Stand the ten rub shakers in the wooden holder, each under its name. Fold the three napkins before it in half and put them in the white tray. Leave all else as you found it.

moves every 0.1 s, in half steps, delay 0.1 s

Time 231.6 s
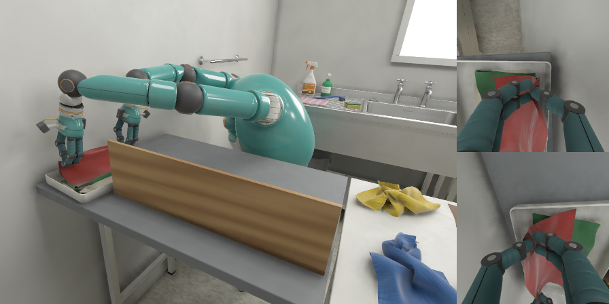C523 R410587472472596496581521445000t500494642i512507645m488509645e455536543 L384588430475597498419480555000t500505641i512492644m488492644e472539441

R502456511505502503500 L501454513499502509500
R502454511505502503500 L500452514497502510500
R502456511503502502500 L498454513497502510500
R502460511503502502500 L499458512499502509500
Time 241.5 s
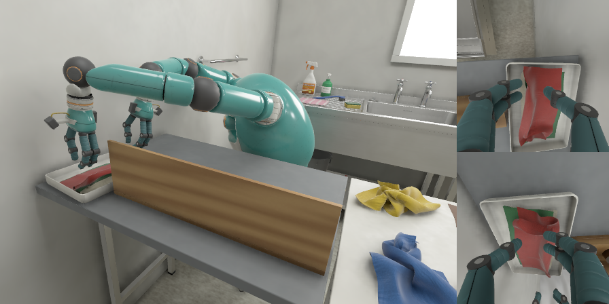C523 R423582462473595484581513443034t500474645i512525646m488524647e458530543 L402581416485599500417487554033t500526645i512475646m488475647e484534430

R446528535504504515500t500504499i500497499m500497499
R447526533504504515500t500501500i500501500m500499500
R459520527504504512500i500499500
R472516519503502510500m500501501
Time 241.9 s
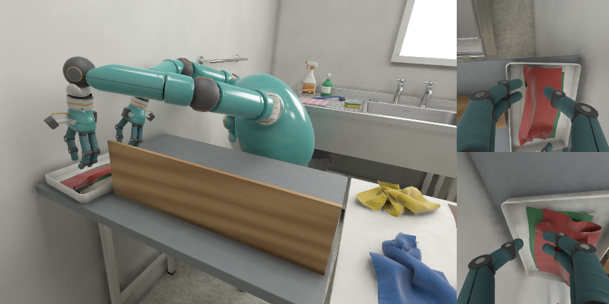C523 R411588469463592487577524441030t500476645i512524646m488523646e452530548 L402581416485599500417487554033t500526645i512475646m488475647e484534430

R486508510m500501500
hold
hold
R500504500e503496495
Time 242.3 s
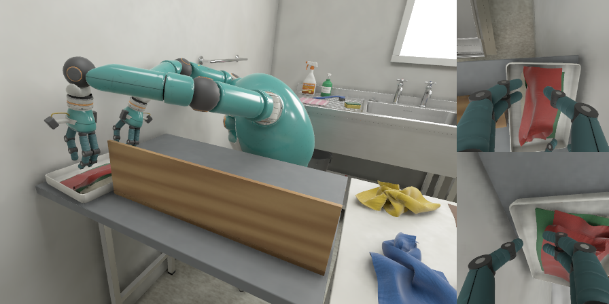C523 R409589471460591489576527441031t500476645i512524646m488524647e450531550 L402581416485599500417487554033t500526645i512475646m488475647e484534430

R500512500500502500500
R500518497
R500522497
R500518497
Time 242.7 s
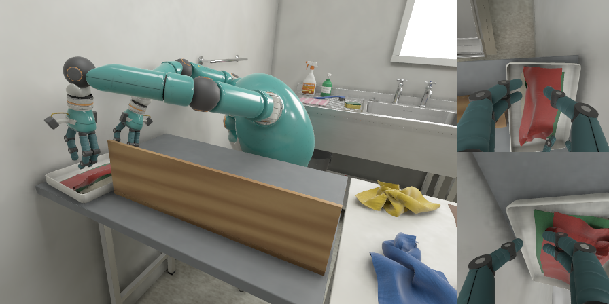C523 R408592471460591489576526440031t500476645i512523646m488524646e451531549 L402581416485599500417487554033t500526645i512475646m488475647e484534430

R500512500
R500508500
hold
hold
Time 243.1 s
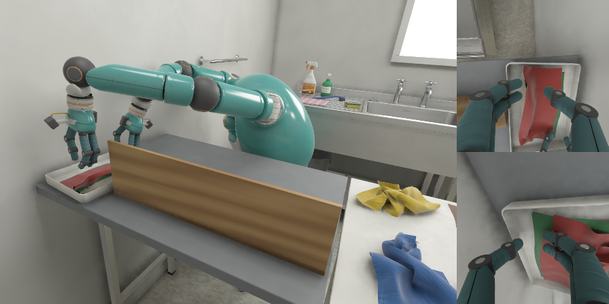C523 R408595471460591489576527440031t500476645i512523646m488524646e450533549 L402581416485599500417487554033t500526645i512475646m488475647e484534430

hold
R500500497
R501500496
R501500491498500499500
R501500488
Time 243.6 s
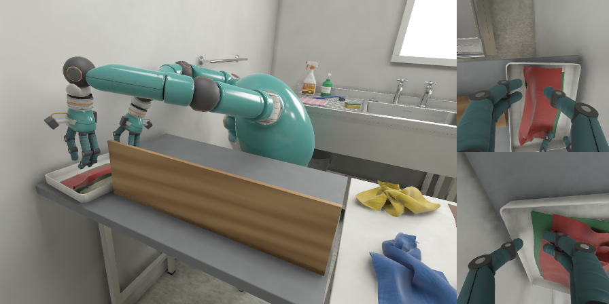C523 R408595470460591489576526440031t500476645i512523646m488524646e451534548 L402581416485599500417487554033t500526645i512475646m488475647e484534430

R502500487
R502498487
R499498487
R499498487
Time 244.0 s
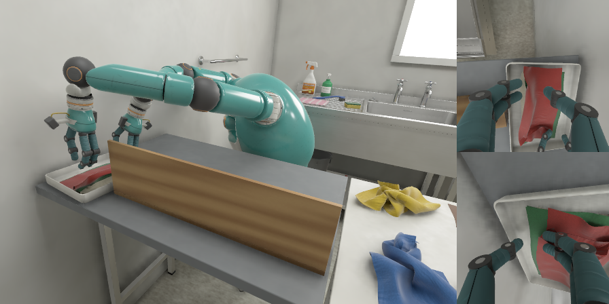C523 R409594467460591488576526440031t500476645i512523646m488524646e453536546 L402581416485599500417487554033t500526645i512475646m488475647e484534430

R501496488
R501496488
R500498490
R500498493
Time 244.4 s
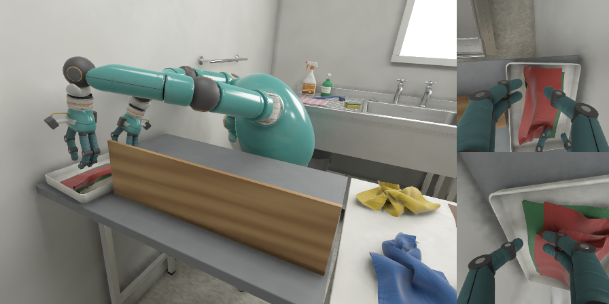C523 R409594464460591488576526440031t500476645i512523646m488524646e456538542 L402581416485599500417487554033t500526645i512475646m488475647e484534430

hold
hold
hold
hold
R500502503
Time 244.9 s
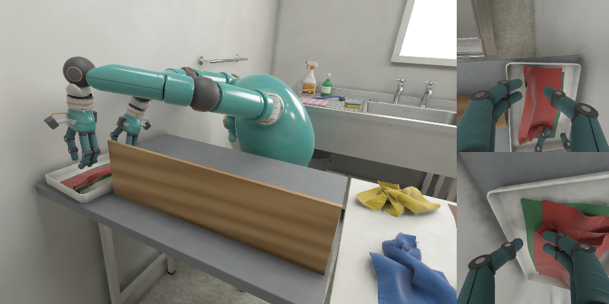C523 R409594464460591488576526440031t500476645i512523646m488524646e457539541 L402581416485599500417487554033t500526645i512475646m488475647e484534430

R499504504
R499504509502500501500
R499506512
R501504513
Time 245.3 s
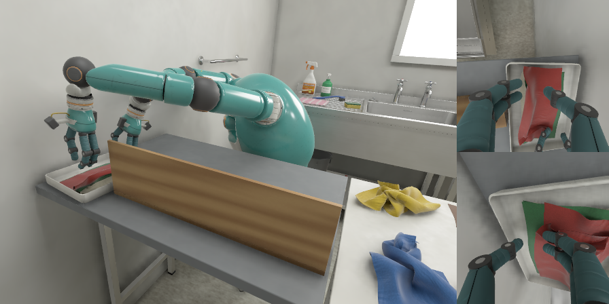C523 R409594465460591489576527440031t500476645i512523646m488524646e456538542 L402581416485599500417487554033t500526645i512475646m488475647e484534430

R500504514
R498502516
R500502514
R500502514
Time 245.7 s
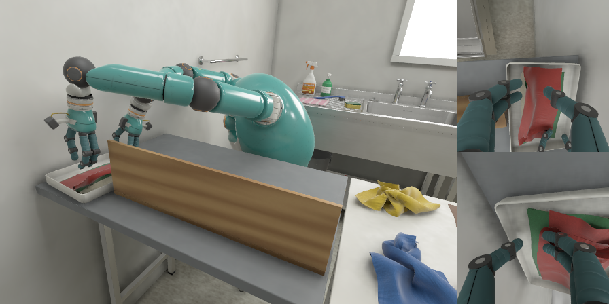C523 R408595468459591489576527440031t500476645i512523646m488524646e452536546 L402581416485599500417487554033t500526645i512475646m488475647e484534430

R500502514
R499500512
R499500509e496490509
R501496506e501486506
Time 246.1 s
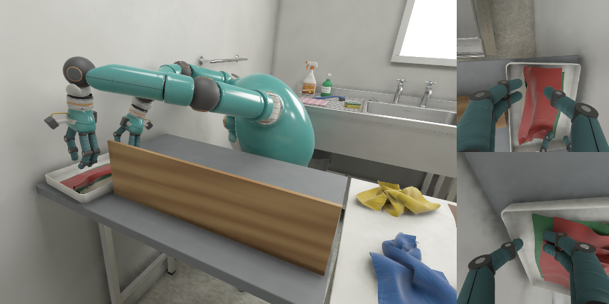C523 R408595471459591489576527440031t500476645i512523646m488524646e449534549 L402581416485599500417487554033t500526645i512475646m488475647e484534430

R502490504
R502484501
R500478500501498498500
R505474496501498496500
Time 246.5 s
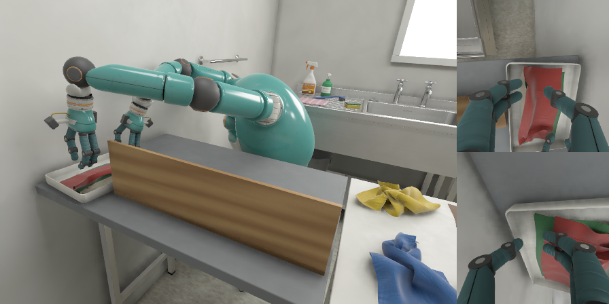C523 R409593472460591489576527441031t500476645i512523646m488524646e450531550 L402581416485599500417487554033t500526645i512475646m488475647e484534430

R512472494499498494500
R520472490500498493500
R522470486500498490500
R521476488501498491500
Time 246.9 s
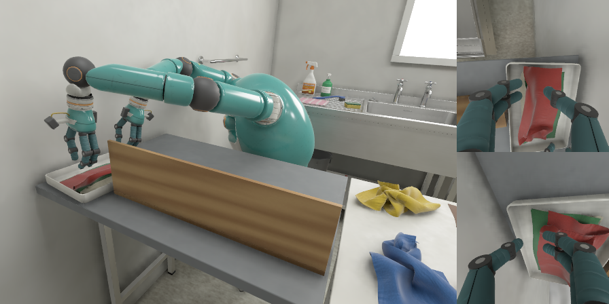C523 R412587470464593488578523442031t500476645i512523646m488524646e451530550 L402581416485599500417487554033t500526645i512475646m488475647e484534430

R516484492500498493500
R509492494
hold
hold
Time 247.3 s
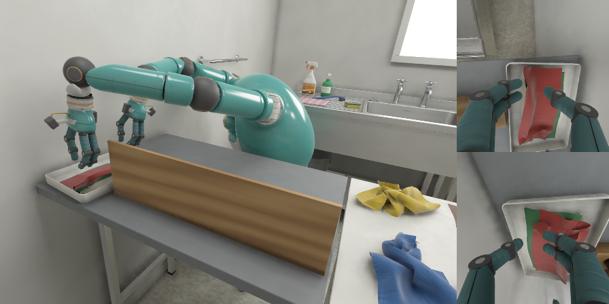C523 R415584468469594488580519443031t500476645i512523646m488524646e453530548 L402581416485599500417487554033t500526645i512475646m488475647e484534430

hold
R495504504500502503500
R489510505501502506500
R483518507500502507500
R480524508500502510500
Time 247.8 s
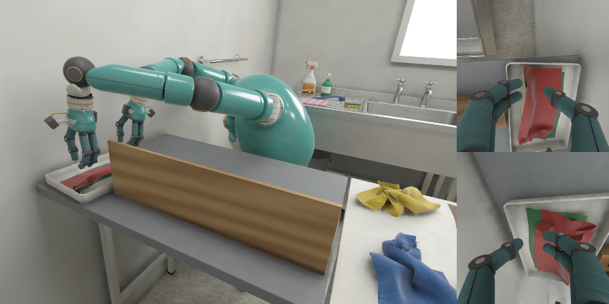C523 R413585469466593489579522442031t500476645i512523646m488524646e453530548 L402581416485599500417487554033t500526645i512475646m488475647e484534430

R481526509500504510500
R487526505500502507500
R492526501
R498526499
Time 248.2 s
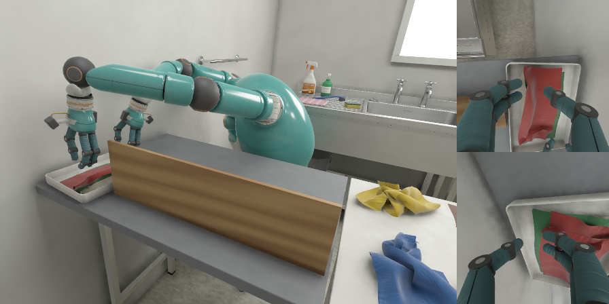C523 R409591471460591489576526441031t500476645i512523646m488524646e451531549 L402581416485599500417487554033t500526645i512475646m488475647e484534430

R501520498e502504494
R500516497
R499508494
R500504493
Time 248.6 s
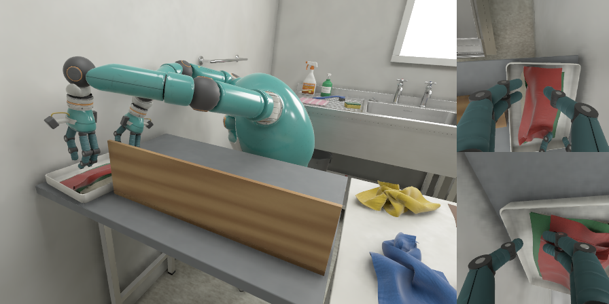C523 R409595470460591489576526441031t500476645i512523646m488524646e451533548 L403581416485599500417487554033t500526645i512475646m488475647e484534430

R500498490
R498498489
R498500489
R499500487
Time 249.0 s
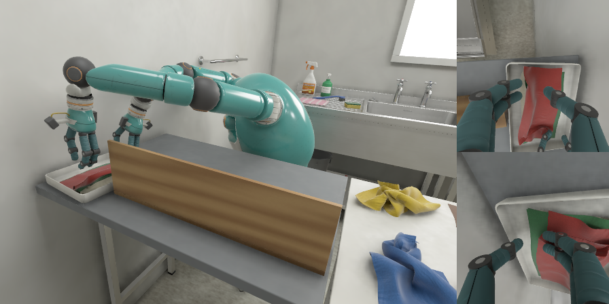C523 R409595468460591489576526441031t500476645i512523646m488524646e452535546 L402581416485599500417487554033t500526645i512475646m488475647e484534430

R499498487
R499498487
R499498487
R498498489
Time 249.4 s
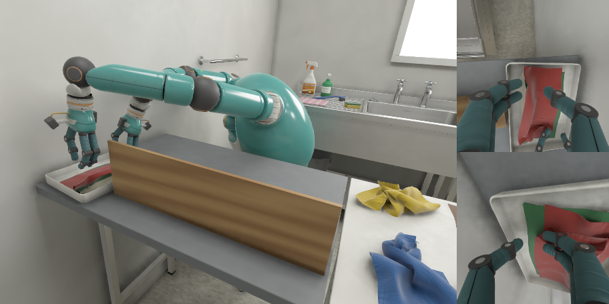C523 R409595465460591489576526441031t500476645i512523646m488524646e455538543 L402581416485599500417487554033t500526645i512475646m488475647e484534430

R499500492
R499500494500502500500
R500502497
R501504498
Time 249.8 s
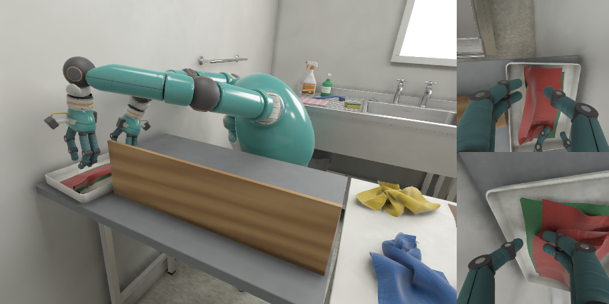C523 R408594463460591489576526440031t500476645i512523646m488524646e458540540 L402581416485599500417487554033t500526645i512475646m488475647e484534430

R500506500
R500504500
R500502500
hold
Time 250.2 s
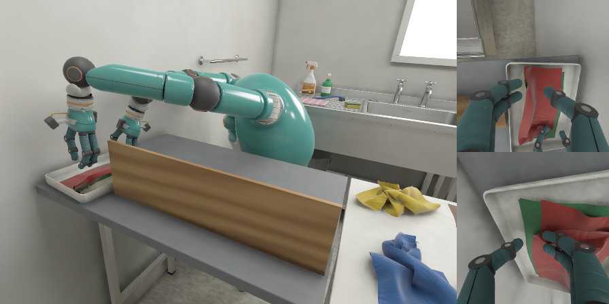C523 R409595463460591489576526440031t500476645i512523646m488524646e458541539 L402581416485599500417487554033t500526645i512475646m488475647e484534430

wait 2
R500500503
R500502507
R500502510499498502500
R501500513
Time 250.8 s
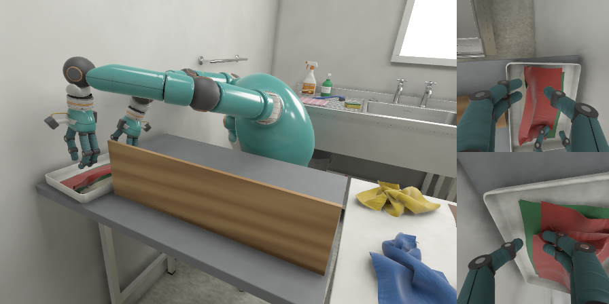C523 R409596464460591489576526440031t500476645i512523646m488524646e457540540 L402581416485599500417487554033t500526645i512475646m488475647e484534430

R502500511
R501502508
hold
hold
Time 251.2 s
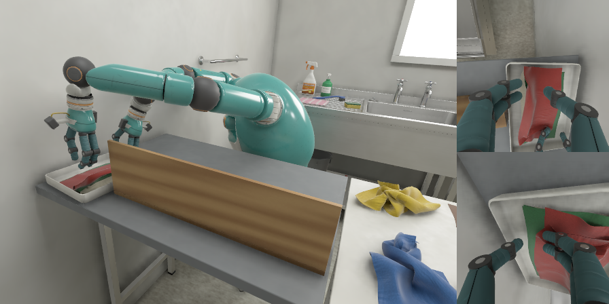C523 R409596466460591489576526441031t500476645i512523646m488524646e454537544 L402581416485599500417487554033t500526645i512475646m488475647e484534430

hold
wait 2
R499500504502500501500
R500500510502502504500
R500498514502502504500
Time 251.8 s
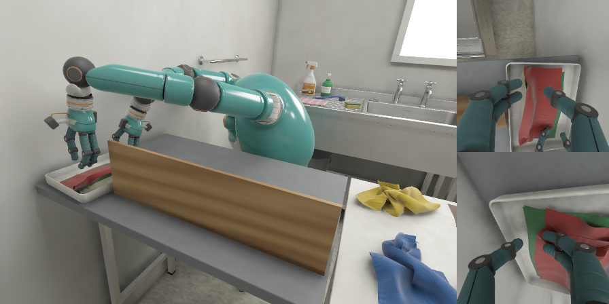C523 R409596467459591489576527441031t500476645i512523646m488524646e453537545 L402581416485599500417487554033t500526645i512475646m488475647e484534430

R500498517502502504500
R500500517
R501502516
R500500514
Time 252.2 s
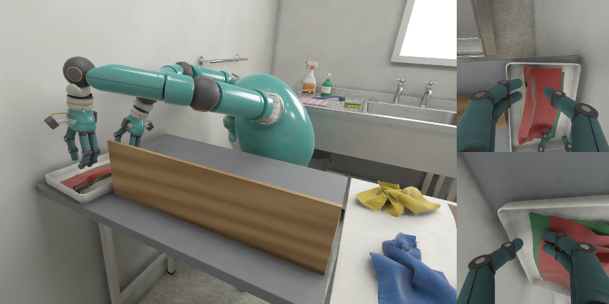C523 R409596470457590491574530440031t500476645i512523646m488524646e451534548 L402581416485599500417487554033t500526645i512475646m488475647e484534430

R499500512
R501496506e499490504
R502490501e504488501
R501484498
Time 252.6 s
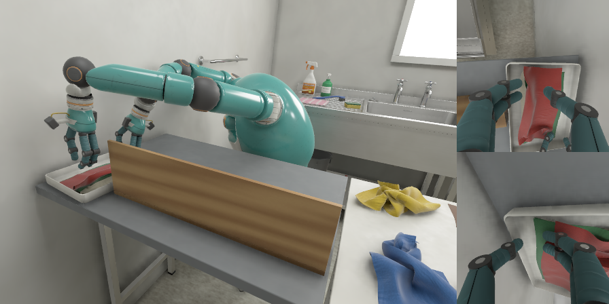C523 R409596473457590491574530440031t500476645i512523646m488524646e450532550 L402581416485599500417487554033t500526645i512475646m488475647e484534430

R500480500
R505474496501498496500
R511470491499498492500
R520468485498498489500
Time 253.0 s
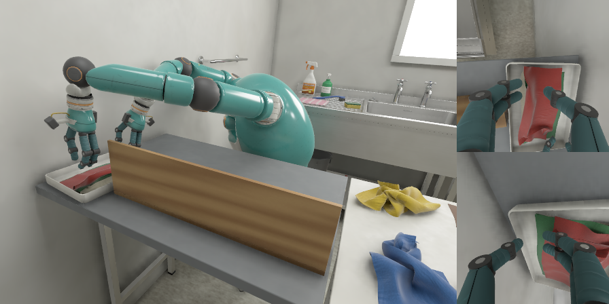C523 R409591472458590491575529441031t500476645i512523646m488524646e450530550 L402581416485599500417487554033t500526645i512475646m488475647e484534430

R523466485498496486500
R522472486499496487500
R515480489499498492500
R507490493498498496500
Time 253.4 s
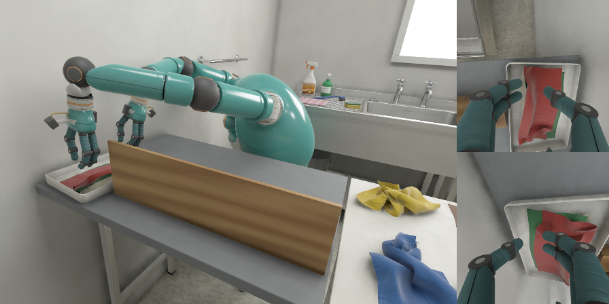C523 R414584469467594489579521442031t500476645i512523646m488524646e452529548 L402581416485599500417487554033t500526645i512475646m488475647e484534430

hold
hold
R499506492500500497500
R497510483496500495500
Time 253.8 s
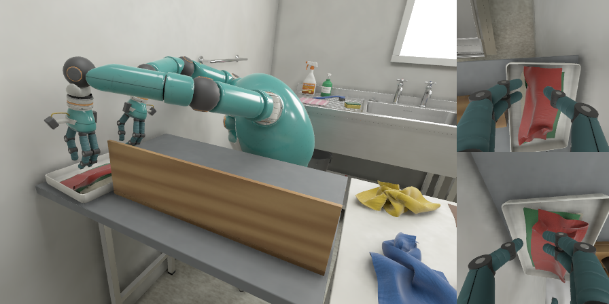C523 R415583468469594487580519443031t500476645i512523646m488524646e453529548 L402581416485599500417487554033t500526645i512475646m488475647e484534430

R497518473496498492500
R492522470494496491500
R495528472496498492500
R495526479496498495500
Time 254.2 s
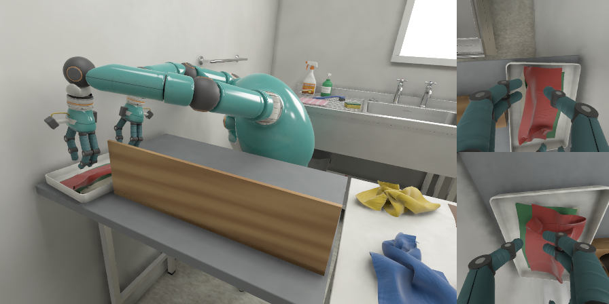C523 R415587463474595484582513444031t500476645i512523646m488524646e457536542 L402581416485599500417487554033t500526645i512475646m488475647e484534430

R499526487497498498500
R498528496
R498528499
R500526500
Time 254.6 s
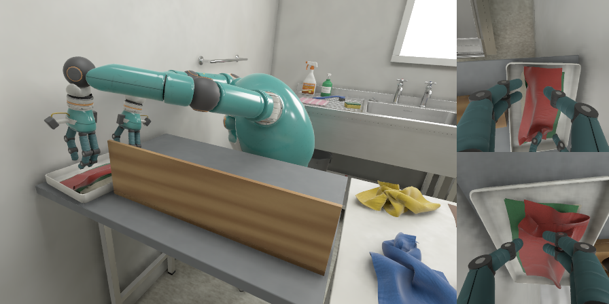C523 R414592460477596482582509444031t500476645i512523646m488524646e460542538 L402581416485599500417487554033t500526645i512475646m488475647e484534430

R500522500 L500500500
R499514502
R500506503
R501502506
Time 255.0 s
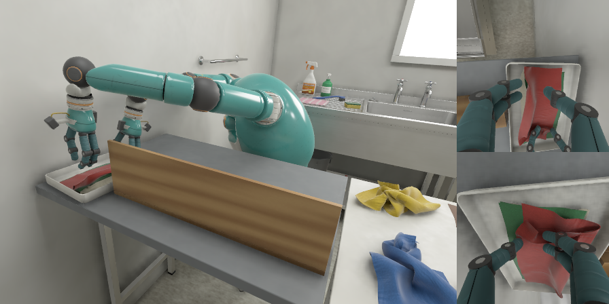C523 R414597460477596482582510444031t500476645i512523646m488524646e458544539 L402581416485599500417487554033t500526645i512475646m488475647e484534430

R503500507
R503498510
R503498510e484480518
R503500510
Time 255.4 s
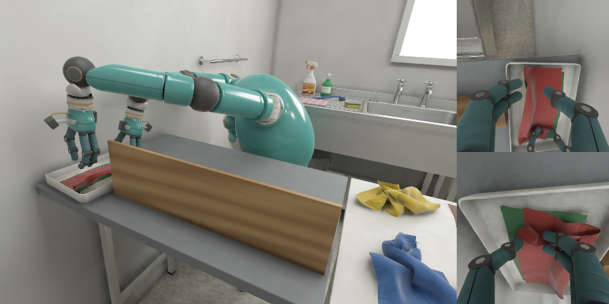C523 R414597462477595482582510444031t500476645i512523646m488524646e455542542 L402581416485599500417487554033t500526645i512475646m488475647e484534430

hold
hold
hold
R501494498
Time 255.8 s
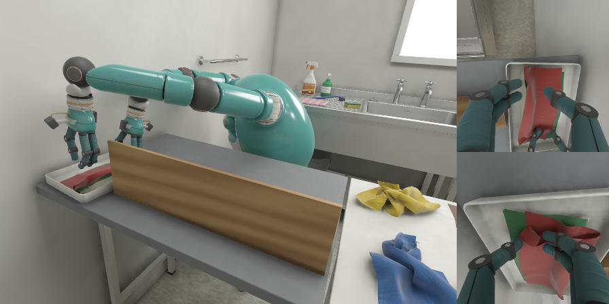C523 R415597463476595482582510444031t500476645i512523646m488524646e453540544 L402581416485599500417487554033t500526645i512475646m488475647e484534430

R501488498
R500484497
R500486497
R499492494
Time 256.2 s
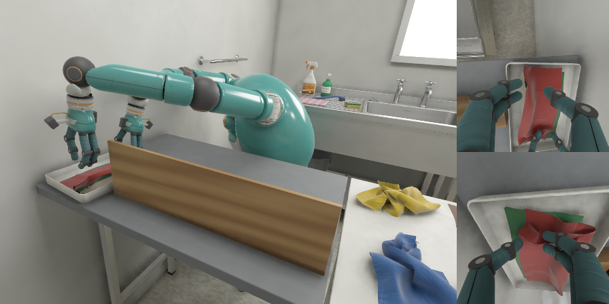C523 R415595462477596482582509444031t500476645i512523646m488524646e454539543 L402581416485599500417487554033t500526645i512475646m488475647e484534430

R499498492
R497502490
R496502492
hold
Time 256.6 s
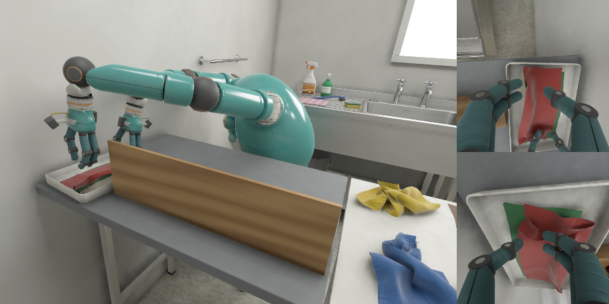C523 R414594461477596482582509444031t500476645i512523646m488524646e457541541 L402581416485599500417487554033t500526645i512475646m488475647e484534430

R500502500
hold
hold
R498502499499500502500
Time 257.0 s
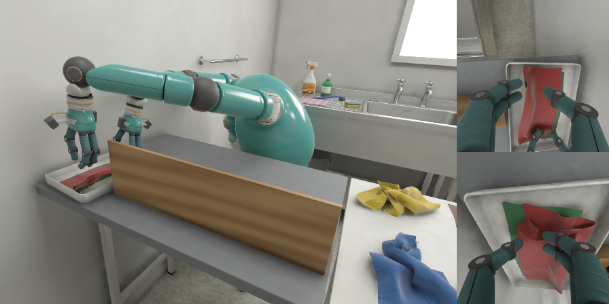C523 R414595461477596482582509444031t500476645i512523646m488524646e458542540 L402581416485599500417487554033t500526645i512475646m488475647e484534430

R498506499
R500512500
R500514500
R500512500
